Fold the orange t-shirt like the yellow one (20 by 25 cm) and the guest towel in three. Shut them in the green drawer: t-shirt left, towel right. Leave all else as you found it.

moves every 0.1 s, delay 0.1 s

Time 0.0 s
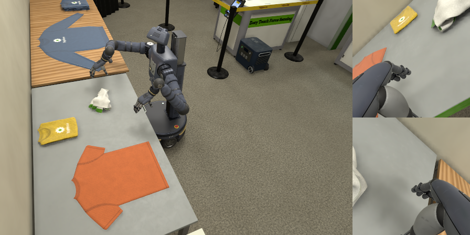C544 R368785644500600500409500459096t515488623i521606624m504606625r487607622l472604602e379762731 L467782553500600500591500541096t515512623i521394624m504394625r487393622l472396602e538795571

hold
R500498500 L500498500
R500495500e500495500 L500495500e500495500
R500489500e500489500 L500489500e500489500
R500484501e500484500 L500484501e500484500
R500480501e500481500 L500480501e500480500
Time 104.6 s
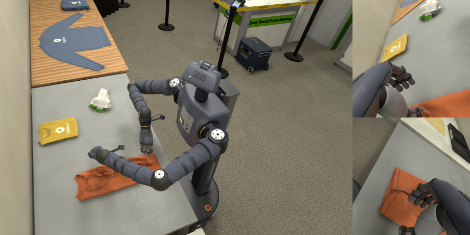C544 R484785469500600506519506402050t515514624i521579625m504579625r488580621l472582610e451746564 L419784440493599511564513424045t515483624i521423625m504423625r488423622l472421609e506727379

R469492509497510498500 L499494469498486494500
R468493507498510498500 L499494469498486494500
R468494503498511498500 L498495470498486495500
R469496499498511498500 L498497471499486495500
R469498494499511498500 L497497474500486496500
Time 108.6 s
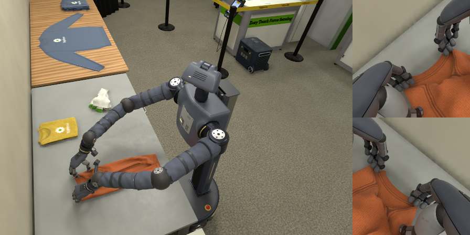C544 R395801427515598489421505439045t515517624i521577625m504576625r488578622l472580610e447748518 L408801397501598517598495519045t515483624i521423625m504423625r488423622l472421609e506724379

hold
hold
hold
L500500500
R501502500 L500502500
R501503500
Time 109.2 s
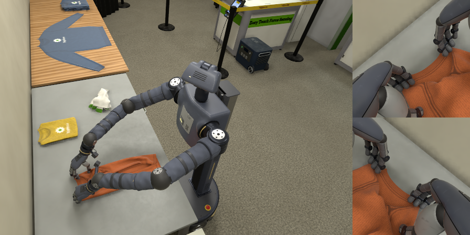C544 R395803427514598489421505439045t515517624i521577625m504576625r488578622l472580610e447749517 L408803397501598517598495519045t515483624i521423625m504423625r488423622l472421609e505725379

R501504500 L500502500
R500504500
R501504499 L501502501
R501505499m500501501
R501505500 L500502500
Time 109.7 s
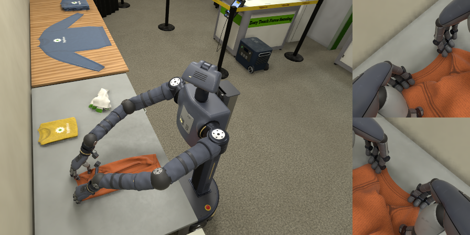C544 R395804426514598489421504439044t515517624i521577625m504576625r488577622l472580610e447750517 L409804398501598517598496519045t515483624i521423625m504423625r488423622l472421609e505726380

Rm500502501 L500502500
L500503500
R501505500m500503501 L500503500
hold
R501506500m500503502 L500503500
hold
R501505500 L500504500
Rm500504502
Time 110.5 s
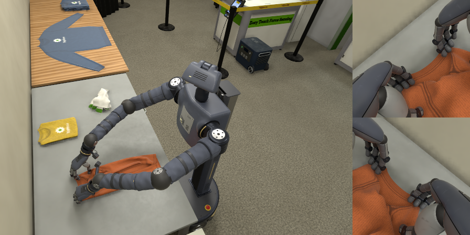C544 R395804426513598488421504439045t515517624i521577625m504576625r488577621l472580610e447750517 L409804398501599517598496519045t515483624i521423625m504423625r488423622l472421609e505726380

R501505501t501504500i500498500m500501501r500494500l500494500 Lt500496500i500502500r500506500l500506500
R502505501t501511498i500495499m500498500 L502503501t501489499i500505500m500502500
R503505502t502521495i500489498m500495499r500495500 L503504501t502479496i500510498m500505499
R504504503t502530491i499484497m500491499r500497500l501497500 L504503501t503470490i499516496m500509498r500503500l500503500
R503504503t502526491i499485497m500491499r500496500l501496500 L504503500t502473490i499516496m500510498r500504500l500504500
R503504503501500499500t501516495i500489498m500492499r500495500l500495500 L504503500t501485494m500508499r500505500l500505500
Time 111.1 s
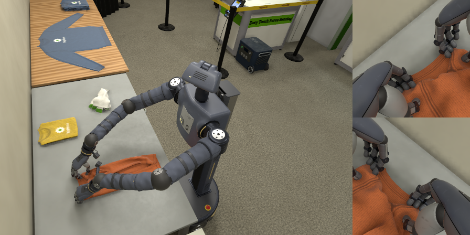C544 R396804427514598489421504439015t517538620i521565623m504571624r488571621l472573610e447750518 L409804398501599517598496519016t517462620i521434623m504429624r488429621l472427609e506726379

R503503503i500491498m500492499r500493500l500493500 L504502501t500492497i500508498m500507499r500506500l500505500
R503504503t500505499i500492498r500494500l500494500 L504502501t500494499m500505500r500505500l500505500
R503504503i500491498m500495500r500494500l500494500 L503503501t500491497i500511498m500506500r500505500l501504500
R503504503t500504499 L504503501l501504500
R503504503t500510496i499488496m500494499r500496500l500497500 L504503500t501487494i500514496m500507498r500504500l500504500
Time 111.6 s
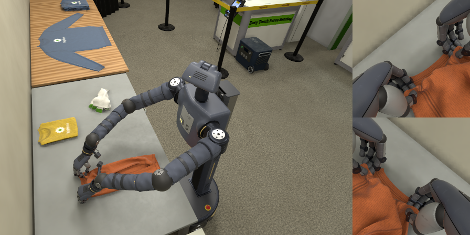C544 R398804428514598489421504439000t517547618i521561624m504562623r488562621l472564610e447751520 L411805398501599517598496519000t518453618i520438624m504437624r488437621l472435609e507725378

R503505503t500510496i499489496l500497500 L504503500t501487494
R503505503t501514493i499486495m500494498r500497500 L504503500t501485493i500515495m501507498r500503500l500502500
R503505504t501516493i500485495m501493498 L504503500t501484492i499516494l500502500
R502505504t501516492r500498500l500499500 L503503500m501506498r500502500l500502500
R502505503t501517492i499484494m500492498r500498500l500498500 Lt500483492i499517494m500506498r500502500
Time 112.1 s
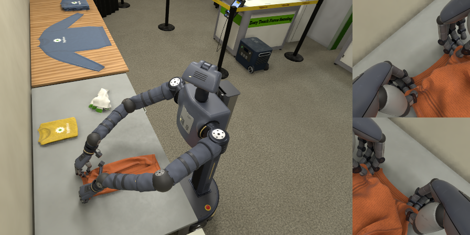C544 R399804429514598489421504439000t518547619i521560625m504560624r488558621l472560610e447751521 L413805399501599517598496519000t518453619i521439625m504440624r488441621l472440609e508724377

Ri498483493r500497500
Rt501518491m500492497l500498500 L501504500m500507498r500502500l500501500
R500506502i499482493m501492497r500497500 Lt501482491i499519493m500507498r500503500l500502500
hold
hold
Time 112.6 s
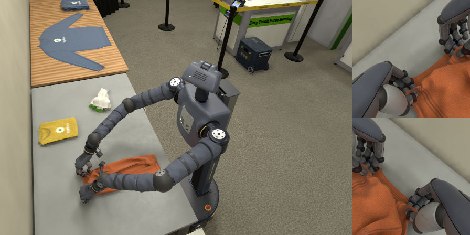C544 R400804429514598489421504439000t517547619i520561625m504559624r488556622l472557610e447751522 L413805399501598517598496519000t518453620i521438625m504442624r488443621l472442609e508724376

Rl500499500 Lt501481490m501507497r500502500l500501500
Ri500481493m500492497 L501504499i499520492
hold
Rt501519491m501491497
Rt501520490r500498500
Ri498481492l501499500
Ri498480492m500491496r500498500
Rt501520489
R501503502 L502500500
R503499503r500498499l500499500 L503496501501499499500
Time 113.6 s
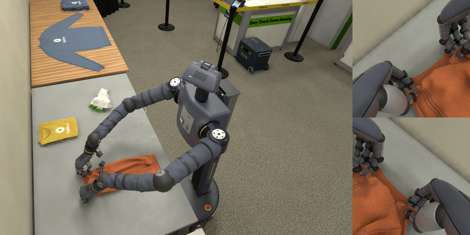C544 R400804429514598489421504439000t518547620i521560626m504557625r487554622l473555610e447751522 L413805399501598517598496518000t518452620i520438625m505442624r488445622l472443609e508724376

R504494504 L504491501501499500500m500507497
R506488505500500500500t501521489 L506486502
R509483506499501501500 L509482503500499501500
R512481506498501501500 L512481505501499502500
R514482507498501501500 L514481506501499503500
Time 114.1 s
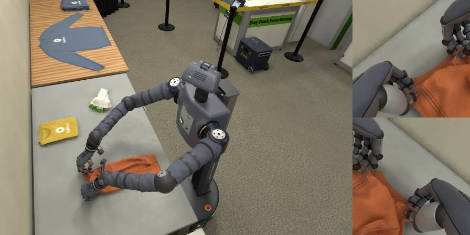C544 R402800431514598489421504439000t518547620i521560626m504557624r487552621l473554610e447751526 L416799400500598518598496520000t518452620i520438625m504442624r488446622l472443609e511719373

R515482507497501502500i499479492 L516482507501499503500
R516482508497501502500 L517482508501499503500e513484489
R518482508497501502500m501491497 L518482508501499504500
R518483508497501502500i499479491r500499500 L518483508500499504500
R517483508497501501500t501522488m501491496l500499500 L517483508500498503500
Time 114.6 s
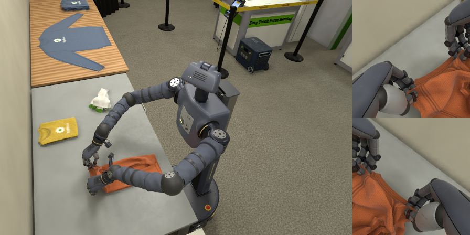C544 R410790435510598483419498441000t518547621i521560626m504556625r487552621l473554610e446751536 L424789404493598520598502522000t518452620i520438625m504442624r488446622l472443609e518711366

R517483508497502501500 L517483507500498503500
R517482507497501502500t501522488i498479491e500495513 L517483507500499503500
R517482508498501502500 L517482508500499502500
R516482508498501502500 L517482508500499502500
R517484508498501501500 L517484508500499503500
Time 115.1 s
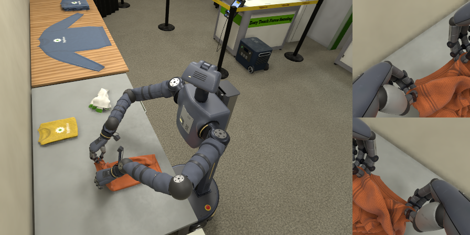C544 R419781439506597478418492443000t518547621i521560626m504556625r487551621l473553610e447749543 L433780408487597519597508524000t518452620i520438626m504442624r488446622l472443609e526708361

R517484508498501501500 L517484507500499503500e514492493
R518484508498501502500 L518484508500499503500
R519485508498502503500 L519485509500499503500
R519486509498502502500 L519486508500498503500
R518487508498501502500 L518488508500498503500
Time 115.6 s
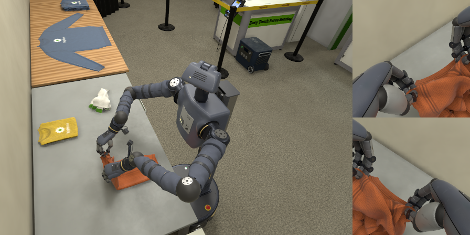C544 R429772443501596474417486446000t518547621i521560626m504556625r487551621l473553610e447749548 L442771412481596519595514526000t518452620i520438626m504442624r488446622l472443609e533705357

R516490507498501502500 L516490507500498503500
R514492506498501502500 L514492506500499502500
R511494505498501501500e500497505 L511494505500499502500
R508495504 L509495504
L505498502
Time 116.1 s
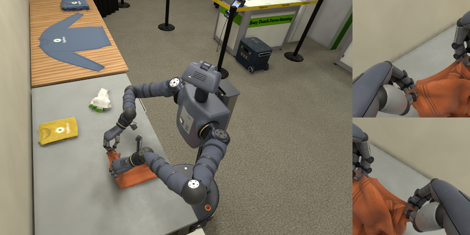C544 R436767446497595470417481448000t518547621i521560626m504556625r487551621l473553610e448748551 L450767415476595518594518529000t518452620i520438626m504442624r488446622l472443609e538705355

R502499501500500500500 L501499501
hold
hold
hold
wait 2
R499500500
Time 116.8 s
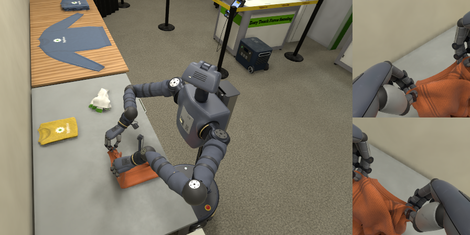C544 R438766447497595469416481449000t518547621i521560626m504556625r487551621l473553610e448748552 L451766416475595518594519529000t518452620i520438626m504442624r488446622l472443609e538705355

R498500499 L499500499 B499500500
R498500499 L498500499 B497500500
R497499498 L497500498 B496500500
R496499498 L496499498e498497501 B495500500
R494499497 L494499497e498497501 B493500500
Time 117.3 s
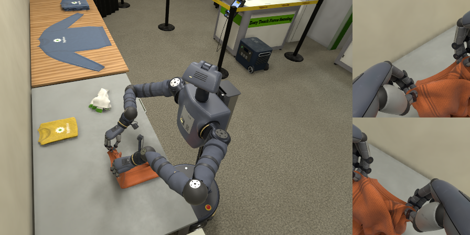C544 R437766447497595469416481449000t518547621i521560626m504556625r487551621l473553610e448748552 L451766416475595518594519529000t518452620i520438626m504442624r488446622l472443609e539705355

R493500497 L492500496e498497501 B492500500
R492500496 L492500496 B491500500
R491500496 L491499496 B490500500
R490500495 L490500495 B489500500
R489499495 L489500495 B488500500
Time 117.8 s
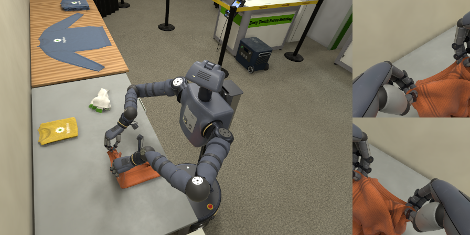C544 R437766447497595470416481449000t518547621i521560626m504556625r487551621l473553610e452747552 L451766416475595518594519529000t518452620i520438626m504442624r488446622l472443609e541704358

R488500494 L488500494 B487500500
R487500494 L487500494 B486500500
R486499494 L487500494 B485500500
R486499494 L486500493 B484500500
R485499493 L486499492e495496503 B484500500
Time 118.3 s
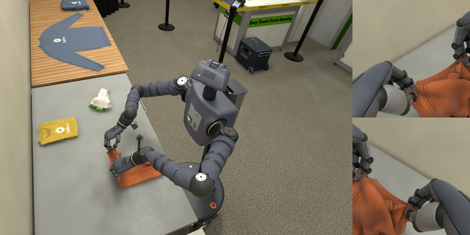C544 R437766447497595470416481449000t518547621i521560626m504556625r487551621l473553610e457747553 L451766416475595518594519529000t518452620i520438626m504442624r488446622l472443609e545705362

R485500493 L485499493 B483500500
R484500493 L484499493 B483500500
R485500492 L484500493 B483500500
R484499492 L484499492 B483500500
R484500493 L485500492 B482500500
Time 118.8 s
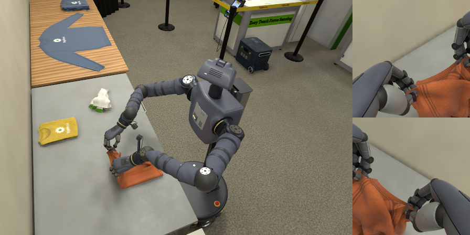C544 R437766447497595470416481449000t518547621i521560626m504556625r487551621l473553610e464746552 L450766416475595518594519529000t518452620i520438626m504442624r488446622l472443609e549704368

R484499493 L485500492 B483500500
R485499493 L485499493 B483500500
R485500493e497495492 L484499493e491497505 B483500500
R485501493 L485500492e492496506 B484500499
R486499493 L486499493 B485500499
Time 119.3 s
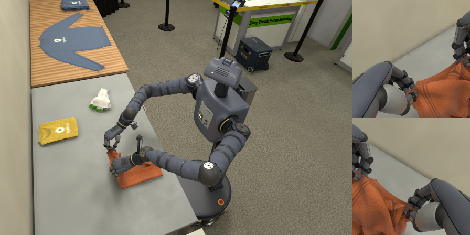C544 R437766447497595470416481449000t518547621i521560626m504556625r487551621l473553610e472745552 L450766416475595518594519529000t518452620i520438626m504442624r488446622l472443609e553704375

R486500493 L486500493 B485500500
R487500494 L487500494 B485500500
R488499494 L488500494 B486500500
R489499495 L489499494 B487500500
R489500495 L489500495 B488500500
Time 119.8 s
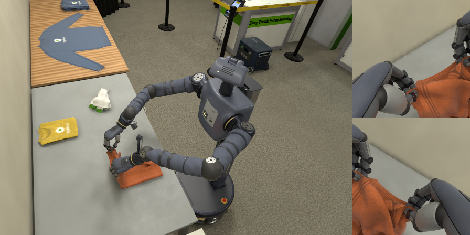C544 R436766447497595470416481449000t518547621i521560626m504556625r487551621l473553610e478743551 L450766416475595518594519529000t518452620i520438626m504442624r488446622l472443609e556704381

R490500496 L490500495 B489500500
R491500496 L491500496 B491500500
R492500496 L492500496 B492500500
R493500497 L493500497 B493500500
R495500498 L495500497 B494500500
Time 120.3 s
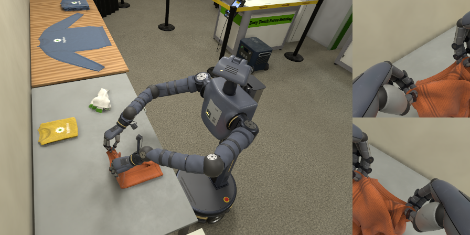C544 R436766447497595470416481449000t518547621i521560626m504556625r487551621l473553610e483743549 L450766416475595518594519529000t518452620i520438626m504442624r488446622l472443609e558705386

R496499498 L496499498 B495500500
hold
R498500499 L499500499 B498500500
L499500499
R500500500
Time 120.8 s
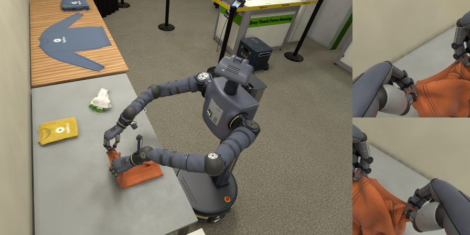C544 R436766447497595469416481449000t518547621i521560626m504556625r487551621l473553610e485742549 L450766416475595518594519529000t518452620i520438626m504442624r488446622l472443609e559705387

hold
hold
hold
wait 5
R504500502499500502500 L504501502499500502500
R509501504498501504500 L509502504499499504500
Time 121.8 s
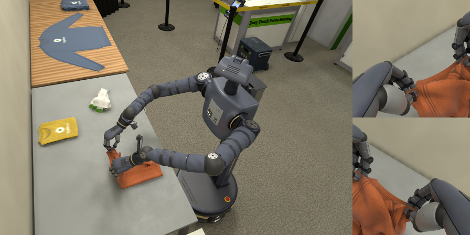C544 R436766447497595469416481449000t518547621i521560626m504556625r487551621l473553610e485742549 L450766416475595518594519529000t518452620i520438626m504442624r488446622l472443609e559705388

R513502506497502505500 L514503505498499506500
R516503507496502507500 L516504507498499508500
R519505508494501509500 L519506508497498510500
R521508509494501510500 L521509509496498511500
R522510509493502511500 L522510510495499513500e517527487
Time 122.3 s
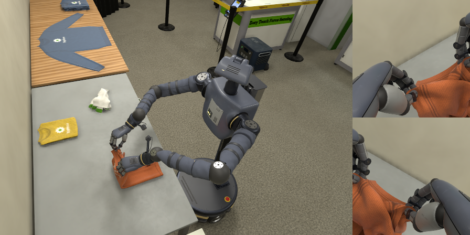C544 R444768450484591462418466453000t518547621i521560626m504556625r487551621l473553610e487748557 L458768419461591513589534530000t518452620i520438626m504442624r488446622l472443609e565711382

R522511509493502512500 L522512511495499514500
R522514510493502513500 L522514510495499514500
R521516509493501514500e520525518 L521516509494498514500
R521518509493501514500m500491496e522526516 L520518509494498515500
R520518509494501514500e524527514 L520518510494499515500
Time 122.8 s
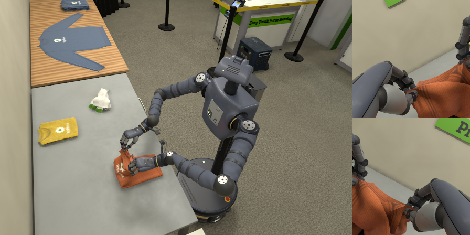C544 R454774454462579452428442461000t518547621i521560626m504556625r487551621l473553610e495762567 L468774424439579503577558528000t518452620i520438626m504442624r488446622l472443609e574727377

R520519509494501514500e526528513 L520519509493500514500i500521492l500501500
R519518509494500515500r500499500 L519519509493500513500
R519518509495500514500 L519520509493500513500
R519518509496500514500 L519519509492500512500t500481490m500507497r500501500
R518518508496500514500i499479491 L518518509492501512500e505521507
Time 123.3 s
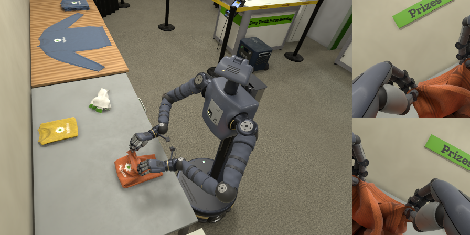C544 R464783459444562445445422469000t518547621i521559626m503554625r487550621l473553610e509775574 L478783428422562494560578520000t519452620i522438626m504443624r488446622l472444609e580744378

R517518507497500513500 L517517508492501511500m500507497e503518507
R515516506497499512500 L515516507493501510500i498522492e502516507
R513513505498499510500 L513514506494500508500
R510510504499499508500 L510510505495500506500t500481490m501507497r500501500l501501500
R508508504499500506500 L507508504496501505500t500480489i497522491m501507497
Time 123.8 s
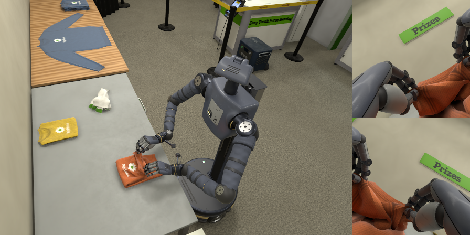C544 R472791462433546442463411472000t518548621i521559626m503554625r487550621l473553610e520782577 L486791432412546488545589509000t520452620i523438626m504444624r488447622l472444609e582753382

R504504502499500504500l500499500
L501502500499500501500
R500500500
hold
hold
hold
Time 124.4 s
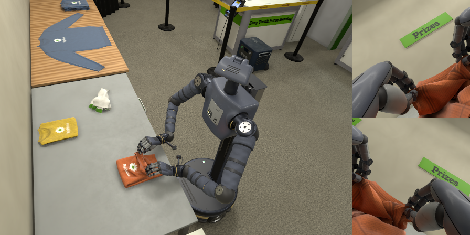C544 R474792463431542441468409473000t518548621i521559626m503554625r487550621l473552610e521783578 L487792432410542487542591506000t518451620i520438626m504444624r488448622l473445609e582756383

R502500502500500501500 L503500501500500501500
R505500504499500501500 L507500502
R509501505498500501500 L510501503500500502500
R511501506498500502500 L511501504
R511502506 L512503504
R510503506 L511503504500500501500
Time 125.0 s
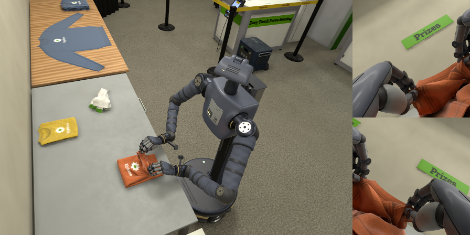C544 R477793465430540440470408475000t518548621i521559626m503554625r487550621l473552610e523784580 L491793434409540487540592506000t518451620i520438626m504444624r488448622l473445609e584757383

R509503505 L510502504
R507502504 L507502503
L504501501
hold
hold
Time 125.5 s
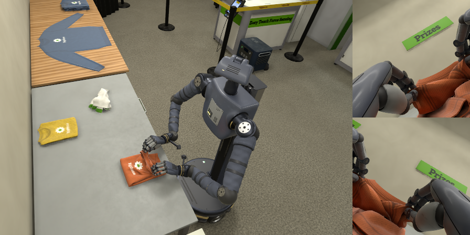C544 R481794467430539440470408475000t518548621i521559626m503554625r487550621l473552610e525784582 L495794435409539487539592506000t518451620i520438626m504444624r488448622l473445609e586759383

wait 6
Lt501480490
R500499500501500500500t500515493i499483494m501495497r500502500l500502500 L500499500499500499500t500487494i500519493m500505498r500499500l500499500
R500498500t498499500i500493497m501501499r500507500l499507500 Lt498503501i501510497m500499500r500495500l499495500
R500498500501500499500t497488503i500500499m501505500r500508500l500506500e496498501 L500498500500499499500t497513504i501504499m500497501r500493500l500494500
R500498500501500498500t497486503i499501499m500505500r500508500l500507500 L500498500501499498500t496517504i500501499m500495501r500492500l500493500e497496498
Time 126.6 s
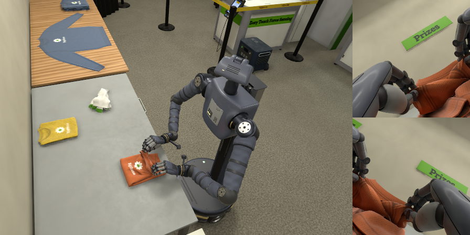C544 R481793467430540441470408474000t517545621i522559626m504556625r487555621l472556610e525784582 L495794435409540487540592505000t518454621i521439626m504443625r488444621l472442609e586758383

R500498500501500498500t498485503i499504500m500507501r500506500l500506500 L500497500500500498500t497516503i500497500m500495501l500494500
R500497500502500498500t499492501i500505500r500505500l500506500 L500497500500500498500t499507501r500497500
R500497500502500498500t500495500i500505500m500504500r500505500l500506500 L500498500500500497500t500504500i500496500m500496500r500496500l500496500
R500497500502500498500m500503500l500505500 L500498500501500497500l500497500
R500497500502500498500t500497500i500504500m500504500r500504500l500505500 L500497500501500496500t500503500i500495500m500496500r500495500l500495500
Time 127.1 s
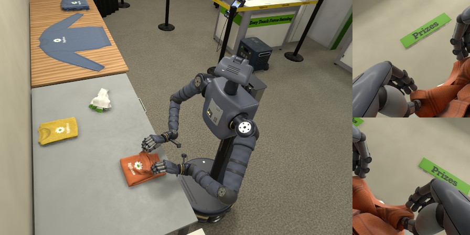C544 R481792467432544442466410471020t515529624i521564625m504564625r487564621l472566610e524783582 L495792435411544486544590506019t515471625i521437625m504436626r488436621l472434609e586757382

R500497500502500498500t500496500i500504500m500504500r500504500l500504500 L500497500500500496500l500497500
R500497500502500497500t500495500i500504500m500504500r500505500l500504500 L500496500500500496500t500504500i500495500m500495500r500495500l500495500
R501497500503500496500i500504500m500504500l500503500 L500497501501500496500i500497500m500497500r500498500l500498500
R501496500503500495500t500496500i500504500m500504500r500504500l500504500 L500497501502500495500t500505500i500495500m500495500r500495500l500495500
R501496501503500495500t500496500i500504500m500504500r500504500l500504500 L501496501502500494500t500503500i500497500m500498500r500498500l500497500
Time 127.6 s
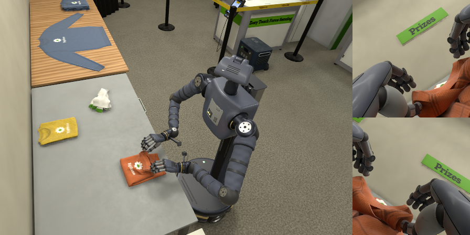C544 R481791467434551444461414467031t515524624i521570625m504570625r487571621l472572610e523782583 L495791435415551487550586507030t515475625i521431625m504430626r488430622l472428609e586754381

R501496501503500494500t501495500i500504500m500504500r500504500l500505500 L502495500502500494500t500505500i500495500m500495500r500495500l500495500
R502496501503500494500i500504500m500504500r500504500 L502496500503500493500t500503500i500498500m500497500r500497500l500497500
R502496501504500493500t500495500i500504500m500504500r500504500l500504499 L502496501503500493500t500506500i500495500m500495500r500495500l500495500
R502496501504500493500i500504500m500504500r500504500l500504499 L502496501503501493500t500503500i500498500m500498500r500498500l500498500
R501495500504500493500t500495500i500504500m500504500r500504500l500505500 L501495501503501492500t500506500i500495500m500495500r500495500l500495500
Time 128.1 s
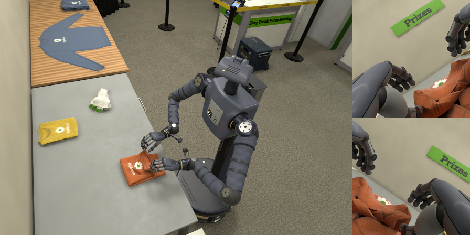C544 R482790468441561448452421462045t515517624i521577625m504577625r487577621l472579609e521781584 L496789436422561490560579511043t515482625i521424626m504424626r488424622l472421609e587751378

R501496500504500493500i500503500m500503500r500504500 L501496500503500492500t500503500i500497500m500497500r500497500l500497500
R501496501504500492500t500495500i500504500m500504500r500504500l501504500 L501496501503500492500t501506500i500494500m500494500r500494500l501495500e497489497
R501496501504499492500r500503500 L501496500503500492500t501503500i500497500m500497500r500497500l500498500e497487496
R500497500504499493500t500495500i500505500m500505500r500505500l501502500 L500497500503500493500t500505500i500495500m500495500r500494500l501497500
R500497499504500494500t500497500m500503500r500503500l500503500 L500498500502501493500t500503500i500497500r500497500l500497500
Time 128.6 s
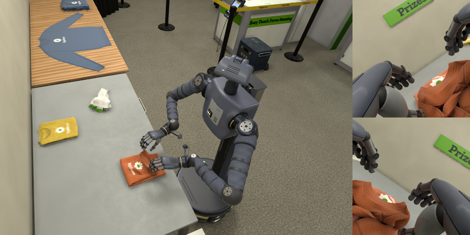C544 R483788468450572452442431456057t515511624i521582625m504582625r487583621l473585609e517778583 L497788436431573494571569515055t515488625i521418626m504418626r488418622l472416609e587745376

R499497499504500493500t500495500i500505500m500505500r500505500 L499497500502501492500t500506500i500494500m500495500r500495500l500494499
R499497499504499493500t500497500m500503500r500503500l500503500 L499496499503500492500t500504500i500497500
R499497500504499493500t500495500i500505500m500505500r500505500l500503500 L499497500503500493500t500505500i500495500m500495500r500495500
R500497500504500493500t500497500i500503500r500503500l500503499 L499498500502501493500t500504500i500496500m500496500r500496500l501499500
R499497499504500493500t500495500i500505500m500505500r500505500l500505498 L498497500502501492500t500505500i500495500m500495500r500495500l500497499
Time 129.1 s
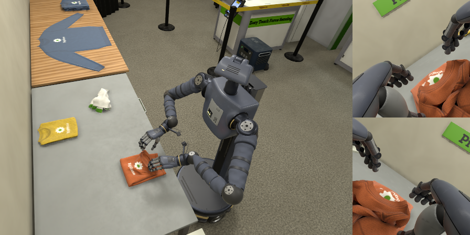C544 R483787468460581457434443451070t515504624i521590625m504589625r487590621l473590609e512775581 L497787436442581498580558517070t515495625i521411626m504411626r488410622l472410609e587741375

R499497498504499493500i500503500r500503500l500505498 L498497500503501492500t500505500i500496500m500496500r500496500l500495498
R499497499504499493500t500495500i500505500m500505500r500505500l499507497 L498497500503500492500t500505500i500495500m500495500r500495500l500495498
R499498499504499493500i500503500l499504498 L499498500502500492500t500505500i500495500m500495500r500495500l499493497
R499498499504500493500t500495500i500505500m500505500r500505500l499506497 L499498501502501492500t500504500i500496500m500495500r500496500l499494497e494486499
R498498499505500493500i500503500 L498498500503501492500t500505500i500496500m500495500r500495500l499495498
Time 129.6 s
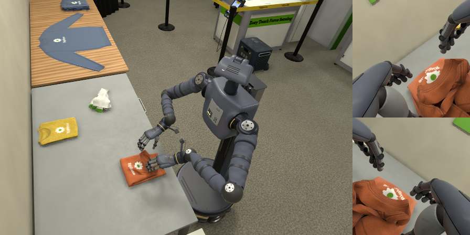C544 R483786467472589463428455447083t515498624i521596625m504596625r487596621l473594607e507772578 L497786436454589503588544519086t515504625i521403626m504403626r487403622l472404607e585735374

R499498498505499492500t500495500i500504500m500505500r500505500l500506497 L498498499503501492500i500497500
R499498498505499492500i500503500l499506497e488491493 L498498500503501492500t500504499i500496499m500495499r500495500l500494497
R499498498504499493500t501496500i500504500m500504500r500504500l499506497 L498498500503501492500l500496498
R499498498504499493500t501497500i500503500m500504500r500504500l499506497 L498498500502501492500t500503499i500496499m500496500r500496500l500496498
R498499498504499493500t500497499i500503499m500504500l499506497 L498498500502500493500
